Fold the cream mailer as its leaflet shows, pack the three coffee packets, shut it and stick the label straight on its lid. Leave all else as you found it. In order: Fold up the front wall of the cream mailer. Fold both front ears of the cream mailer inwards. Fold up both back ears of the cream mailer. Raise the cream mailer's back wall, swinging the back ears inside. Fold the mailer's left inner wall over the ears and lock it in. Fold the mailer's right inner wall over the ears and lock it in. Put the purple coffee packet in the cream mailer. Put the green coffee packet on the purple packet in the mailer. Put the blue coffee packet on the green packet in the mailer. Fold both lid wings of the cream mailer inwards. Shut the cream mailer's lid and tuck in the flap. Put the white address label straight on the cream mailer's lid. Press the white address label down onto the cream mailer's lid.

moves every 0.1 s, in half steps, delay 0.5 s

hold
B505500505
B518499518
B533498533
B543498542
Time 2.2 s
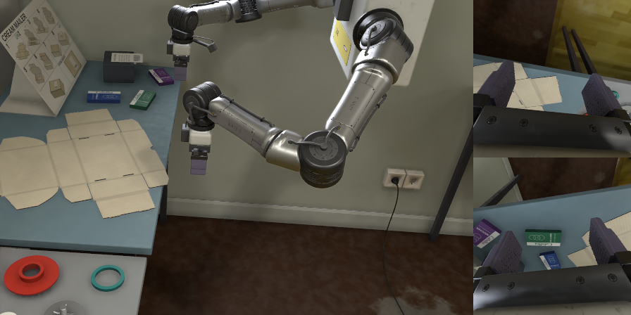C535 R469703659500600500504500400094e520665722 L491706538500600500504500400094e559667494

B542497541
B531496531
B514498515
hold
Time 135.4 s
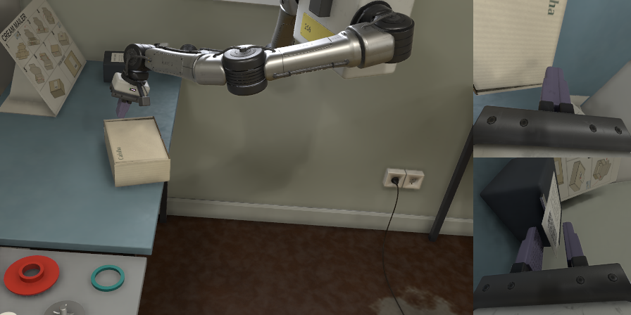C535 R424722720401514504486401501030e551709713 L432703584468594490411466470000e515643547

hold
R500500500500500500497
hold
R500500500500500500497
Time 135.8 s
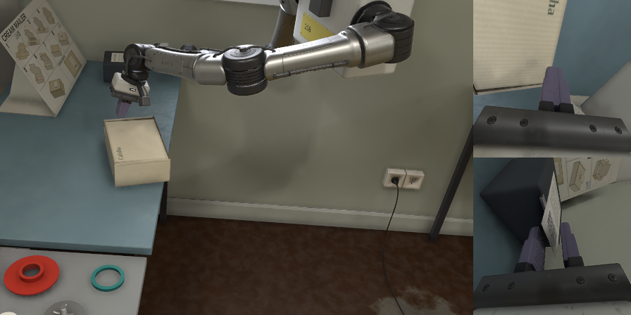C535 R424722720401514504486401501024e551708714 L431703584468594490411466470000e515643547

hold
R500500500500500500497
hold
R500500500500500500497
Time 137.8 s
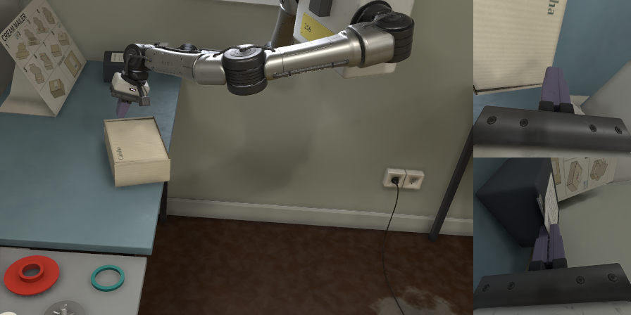C535 R424721720401512505488401500000e551708715 L431703584468594490411466470000e515642547

R529434441498494499500
R524456412
R521482394500496500500
R520496388500496500500e509530438
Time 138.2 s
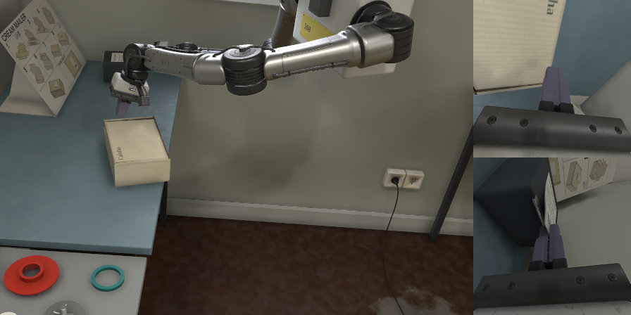C535 R425718720401513504487401500000e552706719 L431703584468594490411466470000e515642547

R520500391500496500500
R519500393500496500500
R519500390499496502500
R520500388499494502500e510522421
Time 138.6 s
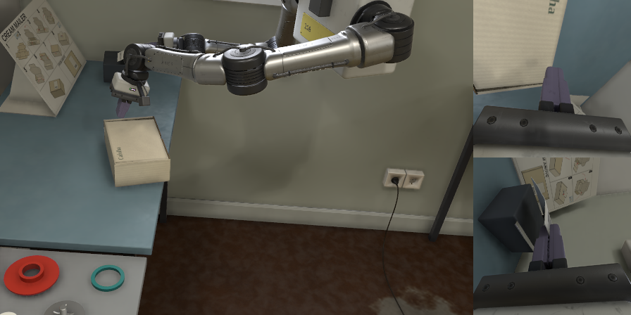C535 R431706705401514501486401500000e556704722 L431703584468594490411466470000e515643547

R520502388500494500500e508516422
R519500393e510514416
R519500390500496500500e513510410
R520502388500496500500e515504410
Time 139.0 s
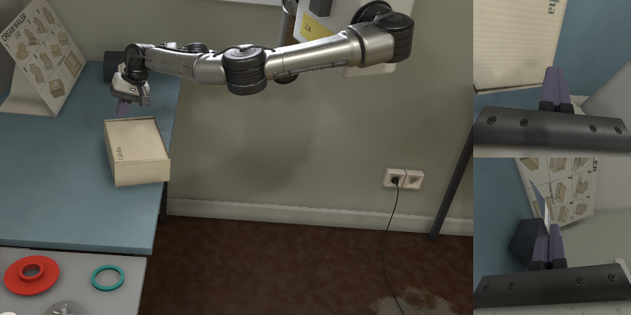C535 R435706682401514498486401499000e558711706 L431703584468594490411466470000e515642547

R520500391500496500500e513500413
R520500391500494500500e514496419
R520500391e511492422
R519500390500496500500e503492438
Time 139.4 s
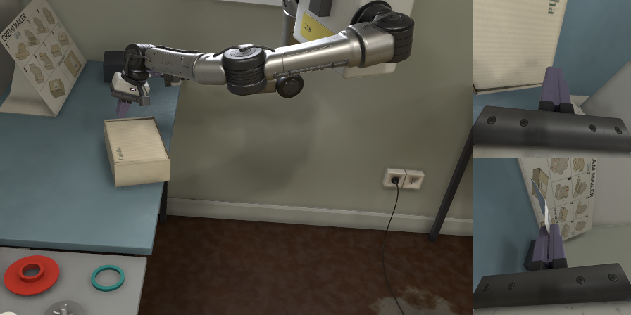C535 R439706658401514495486401499000e561715688 L431703584468594490411466470000e515642547

R519502390500496500500e490496461 L500500500
R520500391500496500500e477498477
R520500391500496500500e466498485
R517500401500496500500e460498489
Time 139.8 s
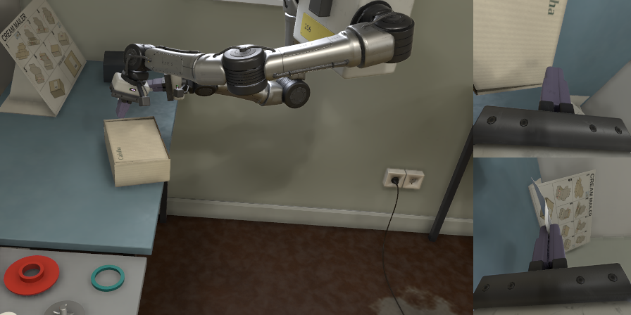C535 R444706633401514492486401498000e564716668 L431703584468594490411466470000e515643547

R515502417500496500500e467498484
R513502436e469498491
R509500453e475498493
R504500475500498500500
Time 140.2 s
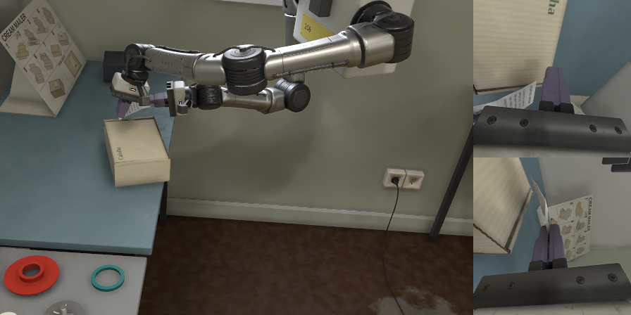C535 R448706609401514490486401498000e562714658 L432703584468594490411466470000e515643547

hold
hold
hold
hold
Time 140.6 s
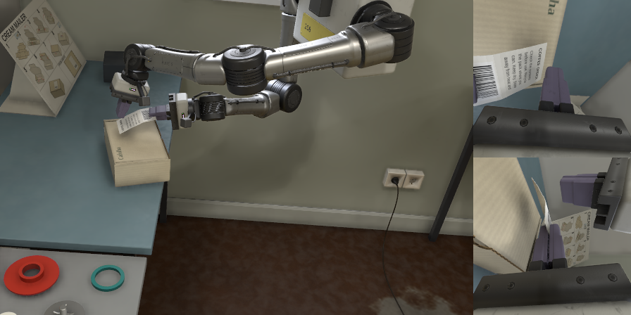C535 R451706592402514488487401498000e555714655 L432703584468594490411466470000e515642547

hold
R496530499498500499500 L497528498
R493556499 L492556497
R494558501 L493558499
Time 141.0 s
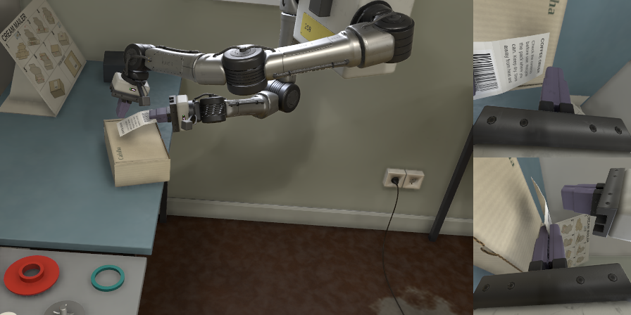C535 R452706590402514487486401498000e553713654 L432703584468594490411466470000e515642547

R496542502 L496540499499500502500
R496522499 L497520498
hold
R501500498 L498500499
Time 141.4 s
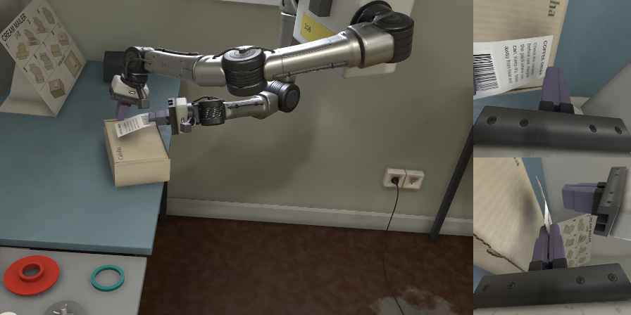C535 R451711590402514487486401498000e553713654 L431708583468594490411466470000e515644548

hold
hold
hold
R501500498 L500516500
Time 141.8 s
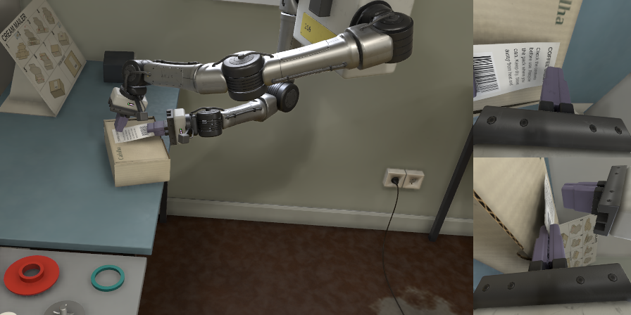C535 R450718590402514487486401498000e552714655 L430715583467594489411466470000e515649553

R504500498 L500530500
L502530501
R503500500500502500514 L502520501
R500500500 L500510500
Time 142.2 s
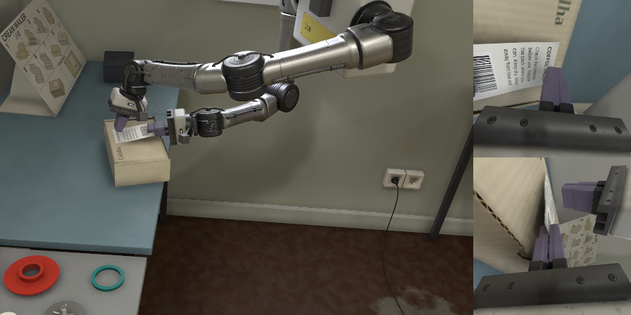C535 R450718590402514487486401498000e552714655 L430715583467594489411465470000e515649553

hold
hold
hold
hold
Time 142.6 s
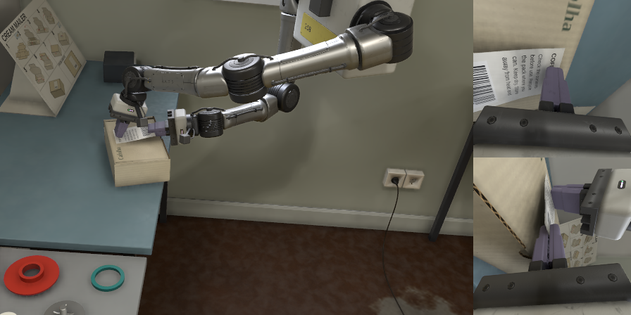C535 R451718590402514487486401498000e553714655 L430720583467594489411466470000e516652555

hold
R502500501 L500506500
R504498501 L500508500
R518496507 L500510500
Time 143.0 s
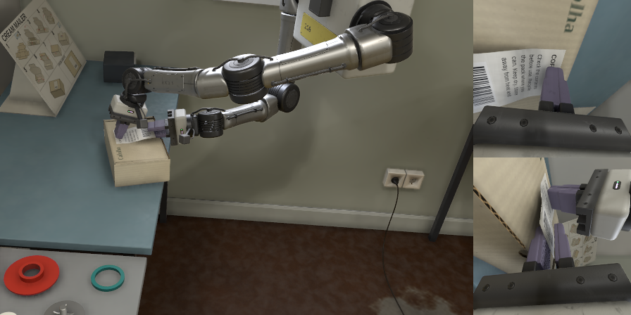C535 R451718590402514488486401498014e553714654 L430721583467594489411465470000e516653556

R533494511
R549492516
R555490524500500500540e545506533 L503512500
R544488551500500500540
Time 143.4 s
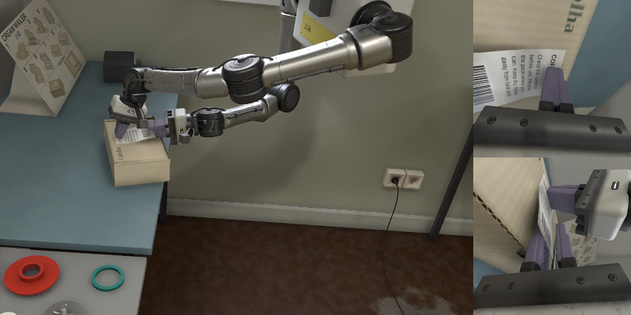C535 R451718590402514488486401498014e553714654 L430721583467594489411465470000e516653556

R525486578500500500540 L504510501
R517486591500500500540 L504496501
R519486592500500500540 L508484503
R515488584499500502540e523498574 L530484511e503482461
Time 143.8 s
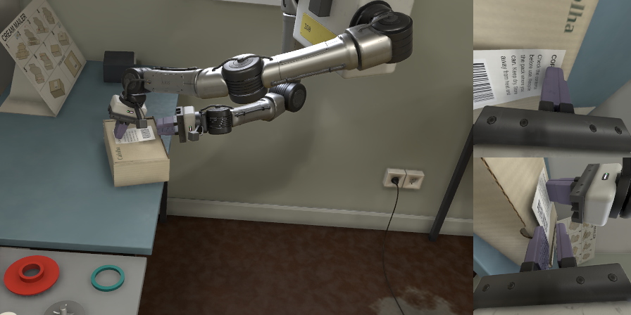C535 R459716593402514488486401499014e559714657 L430721583467594489411465470000e516653556

R511488570499500502540e516496566 L552492516
R507490552500500500540e513494548 L543508511
R507494536500502500540e511496532 L521516506
R504498521502502501537e506498515 L506518502
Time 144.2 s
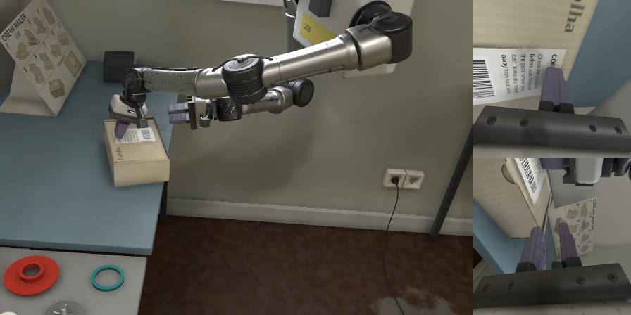C535 R465713609402515488485401498026e567715669 L430720583467594489411465470000e516653555

L500516500
R498500499500500500500 L500512497
L501510498
L501496498
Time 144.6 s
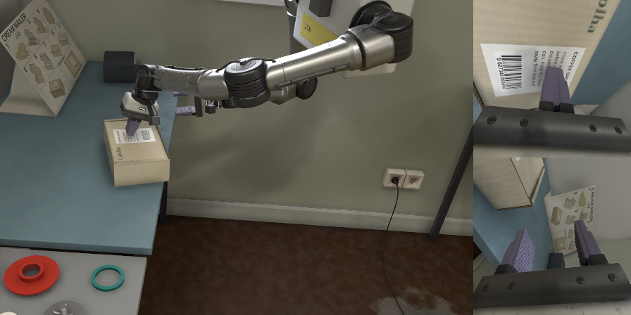C535 R467711623402514487486401499062e571715683 L438720586467594489411465470000e517651547

L507482501
L534482509
L558492518
L547508515
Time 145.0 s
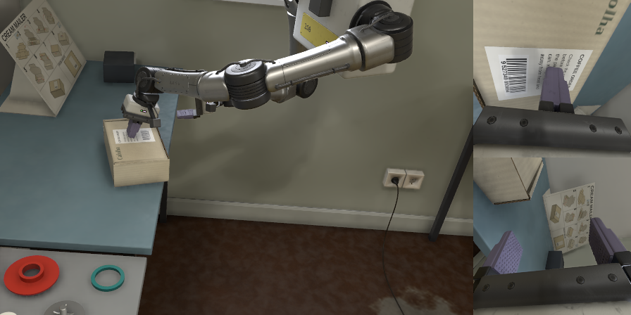C535 R467710625402514488486401499094e572714686 L438721586467594489411465470000e517652547

L521516509
L505518504
L499516502
L500512500
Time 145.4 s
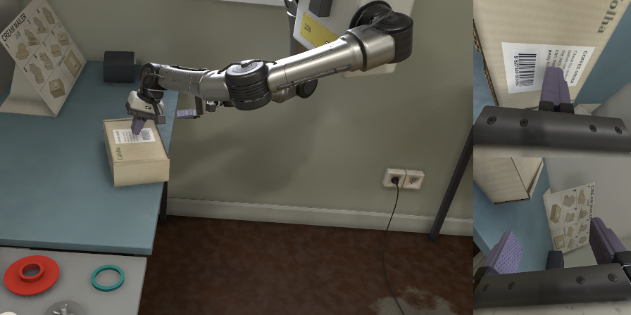C535 R467710625402514488486401499094e572714685 L443719588467594489411465470000e518651544

L501512498
hold
hold
hold
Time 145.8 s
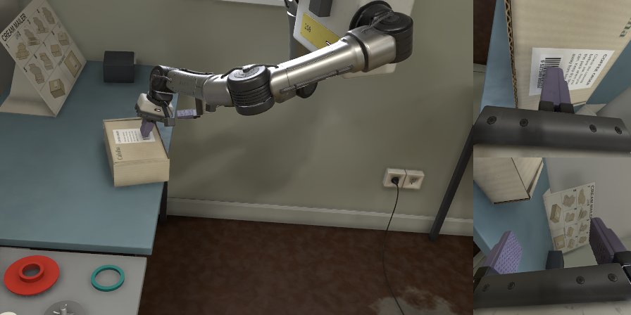C535 R467710625402514488486401499094e572714685 L448721589467594489411465470000e519652541

hold
R502500501
hold
hold
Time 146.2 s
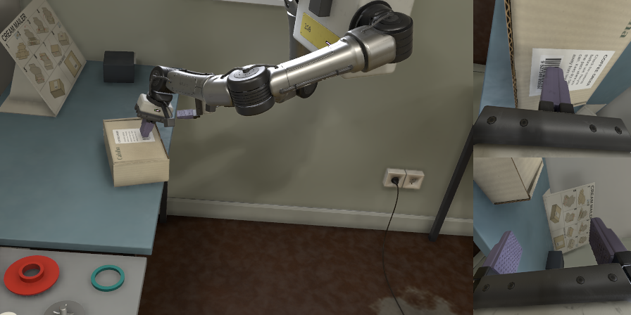C535 R467710625402514488486401499094e572714685 L448721589467594489411465470000e519652541

L503484500
L505454497498500499540
L512426482500500500540e500450459
L519418464500500500540
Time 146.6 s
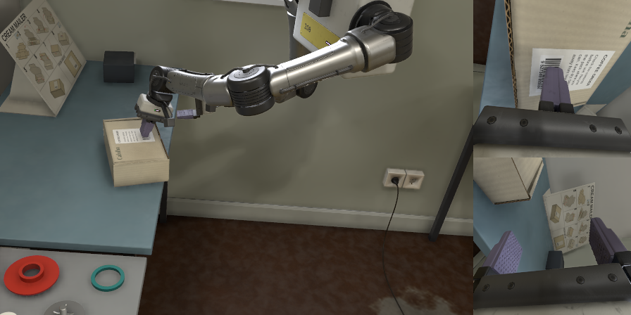C535 R467711625402514488486401499094e572714685 L448721589467594489411465470000e519652541

L523420455500500500540
L526428462501500498540
L520444472501500498540
L513462480500500500540
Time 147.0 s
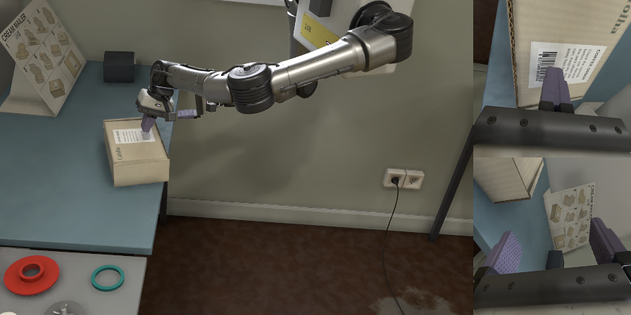C535 R467711625402514488486401498094e572715686 L449713588467594489411465470000e519647536

L506482489500500500540
L501496496498500499540
L500500500498500499540
L499500502500500500533
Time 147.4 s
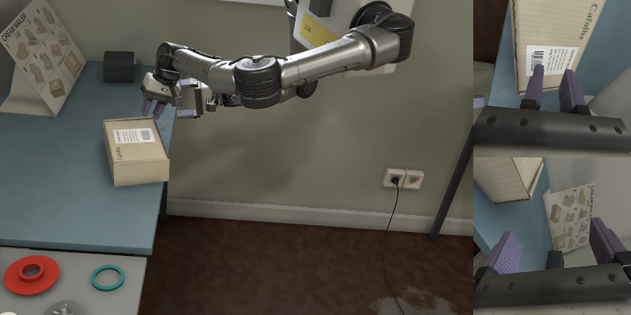C535 R467710625402514488486401499094e572715686 L454698580467594489411466470029e522639527

hold
hold
hold
hold
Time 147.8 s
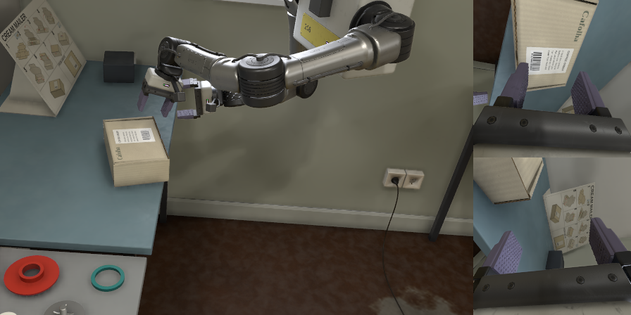C535 R467711625402514488486401499094e572715686 L455695578468594489411466471065e523637523

hold
hold
hold
hold
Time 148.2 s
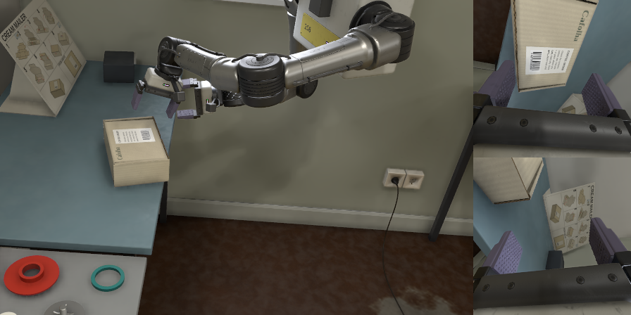C535 R467711625402514488486401498094e572715686 L455695578468594489411466470094e523637523

hold
hold
hold
hold
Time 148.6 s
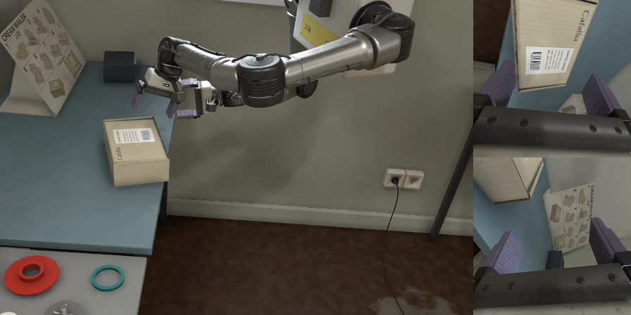C535 R467711625402514488486401499094e572715686 L455695578468594489411466470094e523637523

hold
hold
hold
hold
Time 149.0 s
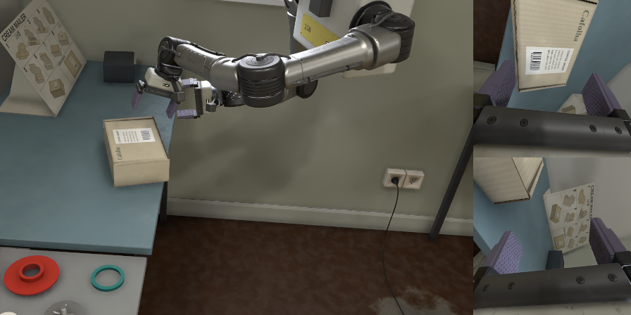C535 R467711625402514488486401499094e572715686 L455695578468594489411466470094e523637523

hold
hold
hold
hold
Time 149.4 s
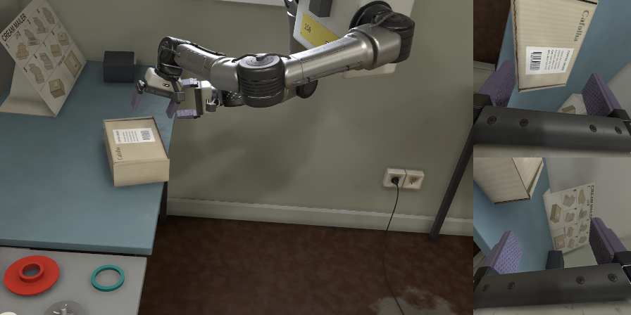C535 R467711625402514488486401499094e572715686 L455695578468594489411466470094e523637523

done
